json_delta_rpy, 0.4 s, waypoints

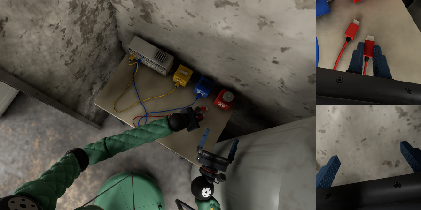R 605 -182 372, 97 14 21, 18 -97 -17, 110. L 705 -98 32, 50 -43 -75, -65 -76 0, 17. Base. Camera 415 -7 1380, 18 9 -98, 48 -88 0

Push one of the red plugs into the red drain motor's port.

{"right": {"position": {"x": -0.4, "y": -1.3, "z": -0.1}}, "left": {"position": {"x": 24.6, "y": -42.5, "z": 40.3}, "rotation": {"roll": 0.3, "pitch": 0.3, "yaw": 21.6}, "grip": 0.00}}
